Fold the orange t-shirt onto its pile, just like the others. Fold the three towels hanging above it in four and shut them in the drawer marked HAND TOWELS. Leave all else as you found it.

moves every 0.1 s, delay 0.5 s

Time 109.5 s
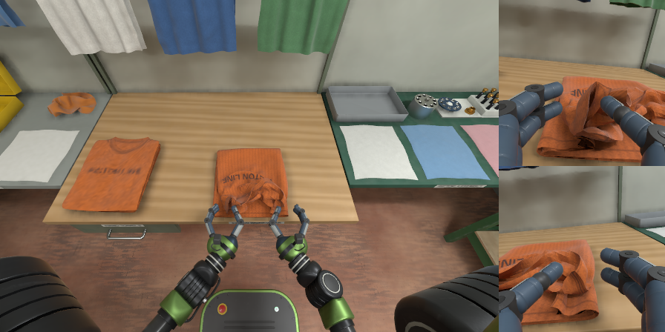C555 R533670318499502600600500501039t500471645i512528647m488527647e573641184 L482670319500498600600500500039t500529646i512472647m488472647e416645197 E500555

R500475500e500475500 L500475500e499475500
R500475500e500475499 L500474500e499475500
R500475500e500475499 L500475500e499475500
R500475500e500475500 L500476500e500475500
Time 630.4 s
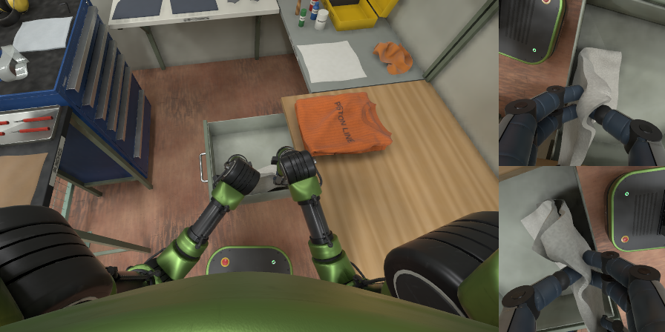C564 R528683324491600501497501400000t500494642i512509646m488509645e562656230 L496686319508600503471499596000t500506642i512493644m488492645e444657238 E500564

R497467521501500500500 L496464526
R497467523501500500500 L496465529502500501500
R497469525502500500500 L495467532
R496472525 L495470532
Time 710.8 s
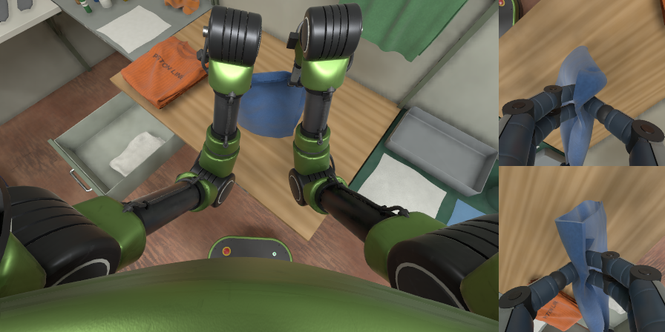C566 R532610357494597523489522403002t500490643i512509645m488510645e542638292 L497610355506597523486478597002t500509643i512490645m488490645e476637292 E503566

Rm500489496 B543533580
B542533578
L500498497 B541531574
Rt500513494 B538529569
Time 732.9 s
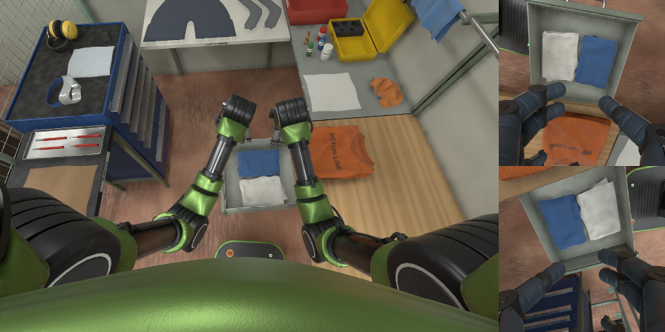C566 R527678355492600501488500401034t500474646i512525647m488525647e552654259 L497679357508600501485500599034t500527646i512475647m488475647e459653266 E503566

B496497455
R500499499 B495496450
B494496444
B493496438
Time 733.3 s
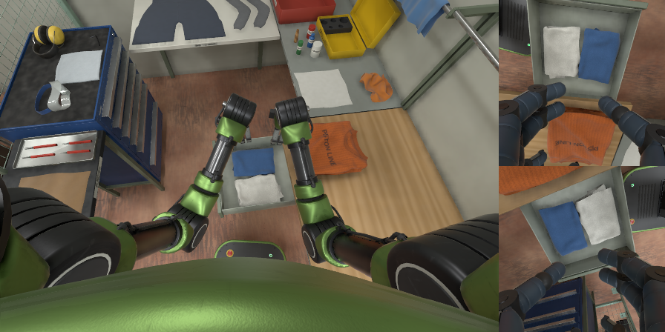C566 R527678355492600501488500401034t500474646i512525647m488525647e552654259 L497679357508600501485500599034t500527646i512475647m488475647e459653266 E503566

B493495433
B493494430
B492494426
L500499499 B492495422
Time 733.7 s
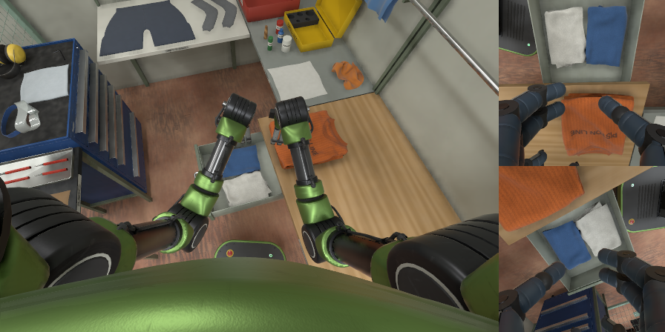C566 R527678355492600501488500401034t500474646i512525647m488525647e551654260 L497679357508600501485500599034t500527646i512475647m488475647e458653265 E503566

B492494420
B491494418
B491494416
B491494415
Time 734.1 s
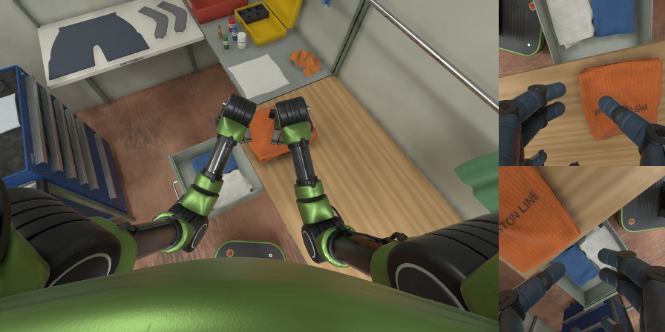C566 R527678355492600501488500401034t500474646i512525647m488525647e550654261 L497679357508600501485500599034t500527646i512475647m488475647e457653265 E503566

B491494416
B491494417
B491494418
B492494419
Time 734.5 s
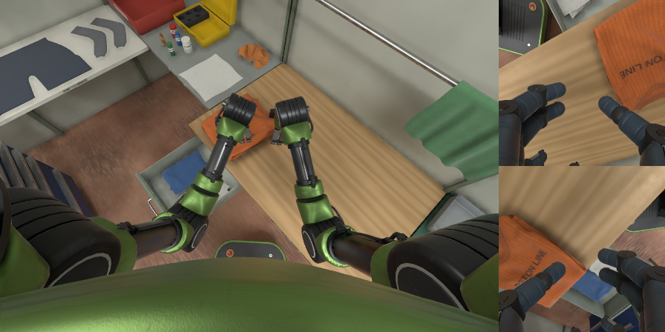C567 R527678355492600501488500401034t500474646i512525647m488525647e550654261 L497679357508600501485500599034t500527646i512475647m488475647e457653265 E503566

B492494422
B492495425
B492495429
B493495433
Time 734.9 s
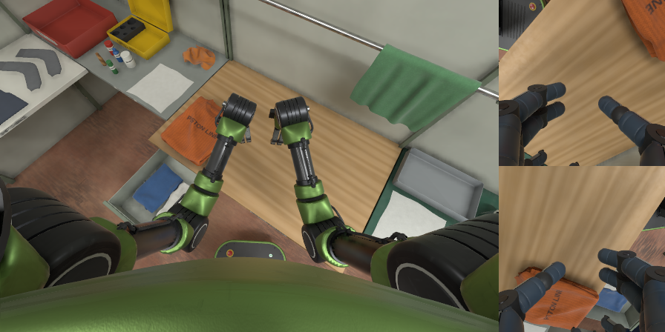C566 R527678355492600501488500401034t500474646i512525647m488525647e550654261 L497678357508600501485500599034t500527646i512475647m488475647e457653265 E503566

B494495438
B494496443
B495496449
R499499499 B495496455
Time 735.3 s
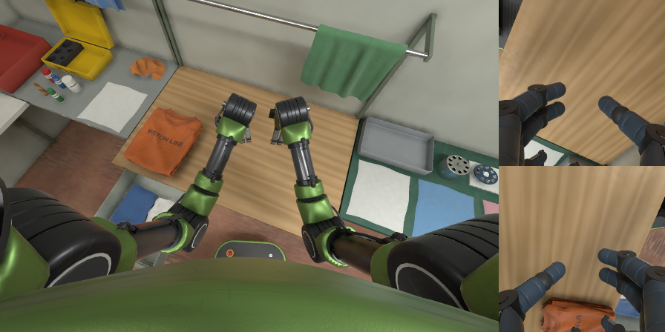C566 R527678355492600501488500401034t500474646i512525647m488525647e550654261 L497679357508600501485500599034t500527646i512475647m488475647e457653265 E503566

B496497461
B497498468
B498498475
B498498482
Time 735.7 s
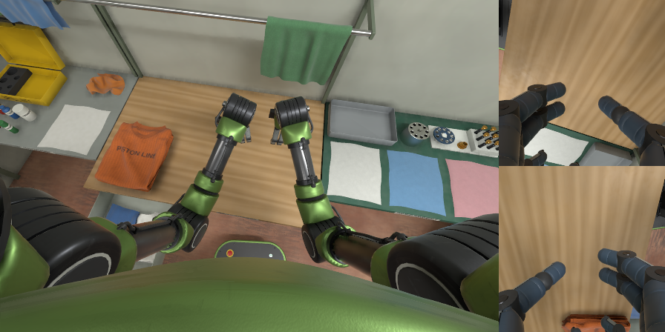C566 R527678355492600501488500401034t500474646i512525647m488525647e550654260 L497678357508600501485500599034t500527646i512475647m488475647e457653266 E503566

B499499489
hold
hold
hold
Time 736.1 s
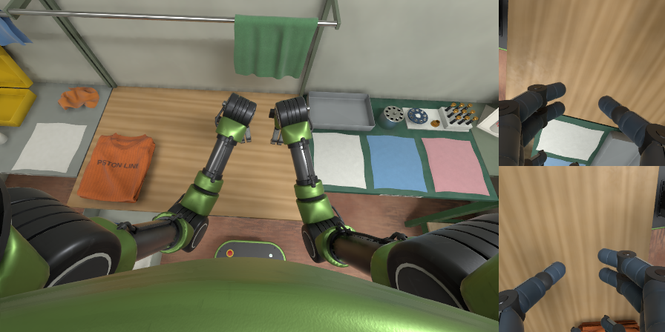C566 R527678355492600501488500401034t500474646i512525647m488525647e551654260 L497678357508600502485500599034t500527646i512475647m488475647e458653266 E503566

hold
hold
hold
E500496
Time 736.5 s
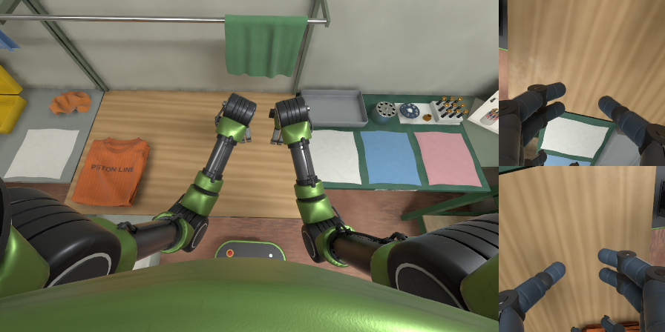C566 R527678355492600501488500401034t500474646i512525647m488525647e551654259 L497678357508600501485500599034t500527646i512475647m488475647e458653266 E503566

E498476
E495447
E491418
E490406
E491414
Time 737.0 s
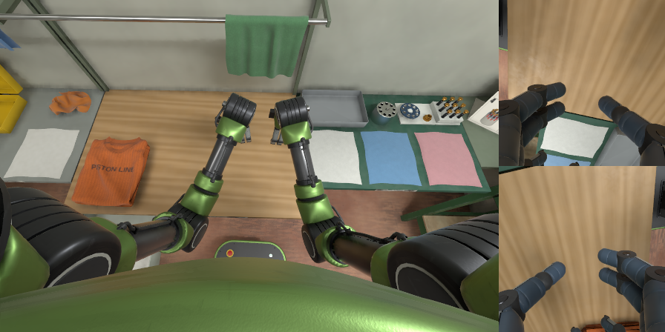C566 R527678355492600501488500401034t500474646i512525647m488525647e552654259 L497678357508600501485500599034t500527646i512475647m488475647e459653266 E503566

E494442
hold
hold
hold
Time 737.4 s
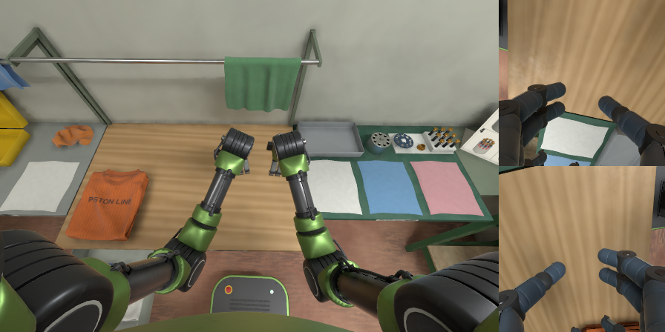C556 R525682353492600501490500400034t500474646i512525647m488525647e551657258 L495682355508600502483500599034t500527646i512475647m488475647e458657263 E502556

hold
hold
hold
R500498499 L500498499
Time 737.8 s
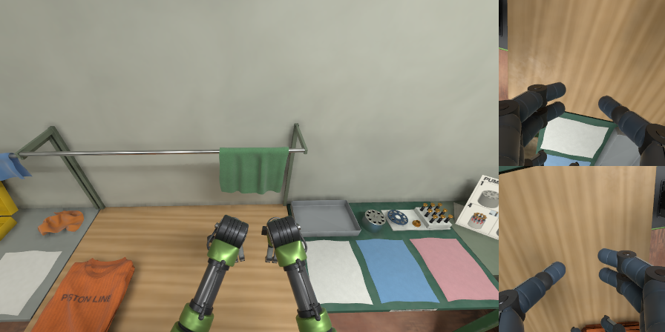C540 R520689351492600501494500400034t500474646i512525647m488525647e550664257 L490689352508600502480500598034t500527646i512475647m488475647e457664259 E500539

R500496500t500499500 L500496500
R501493501501501500500 L499493501501500500500
R501489502i500501500m500501500 L499489502501500501500t500501500i500499500m500499500
R502485503502501499500 L498485502502500501500
R502482504502502499500t500499500i500502500 L499481503502500501500i500498500m500498500
R503478506503502498500i500501500m500501500 L498478505502500501500t500501500i500499500
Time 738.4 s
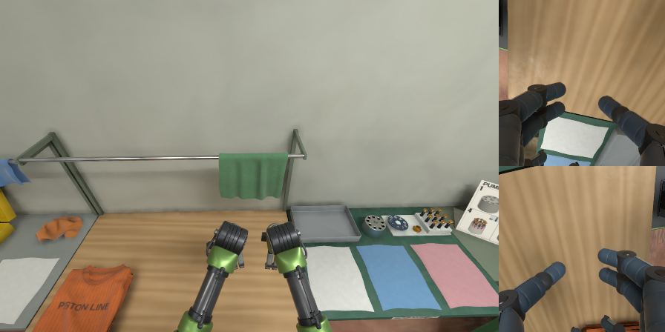C538 R520689351492600501494500400034t500474646i512525647m488525647e550665257 L490690352508600502479500598034t500527646i512475647m488475647e457664259 E500538

R503474507503503498500t500499500i500501500m500501500 L498474507502500502500t500501500i500499500
R504471509503503498500t500499500i500501500m500501500 L497471509503500502500t500501500i500499500
R504468511503503498500t500499500m500502500 L497467510503501502500t500501500m500499500
R504466512503503498500t500499500i500501500 L496466511504501502500t500501500i500499500
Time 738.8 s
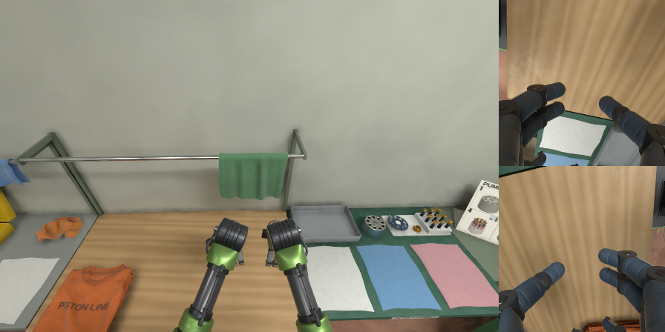C538 R521685352492600502493502400036t500473646i512526647m488526647e550665258 L490686353507600504479498598036t500527646i512474647m488474647e457664260 E500538

R504464513503503498500t500499500i500501500 L497464513504500502500t500502500i500499500m500498500
R505464514503503499500t500499500i500501500 L497464514503500502500t500501500i500499500m500499500
R505464515503503499500t500498500i500502500m500501500 L497464514503500502500t500501500i500498500m500499500
R505465516504502499500 L497465515503500502500t500501500m500499500
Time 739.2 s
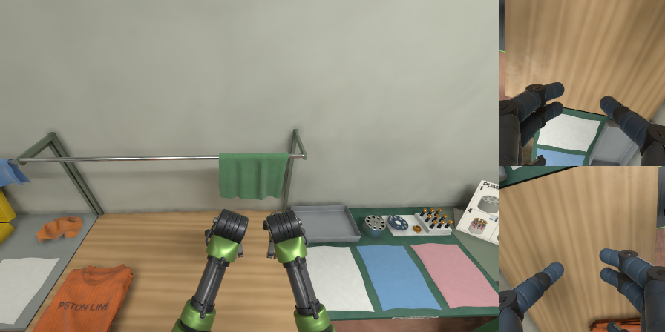C538 R522676355494600506490506401038t500472646i512527647m488527647e548664262 L489677356505600507480495598038t500528646i512473647m488473647e459662264 E500538

R505465516503502498500m500501500 L497465515503500502500
R505466516503502498500m500501500 L496465516503500502500t500501500m500499500
R504466517503502499500t500499500i500501500m500502500 L496466516t500501500i500499500m500498500
R504467517m500501500 L496467517502500501500t500501500m500499500
